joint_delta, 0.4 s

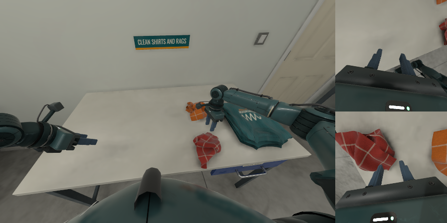R joints 69 47 -81 80 82 -88 -61, 491 -298 885, -14 1 -99, 99 6 -14, 45. L joints 56 87 -64 134 79 -54 18, 387 265 1010, 41 -33 -85, -52 -85 8, 49. Torso joints 447. Base. Head -7 43. Camera 112 -10 1381, 73 -9 -68, -12 -99 0

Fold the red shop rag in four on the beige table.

R482444469389518505430500 L499500499500498501500500 T501 B500500500 E500500
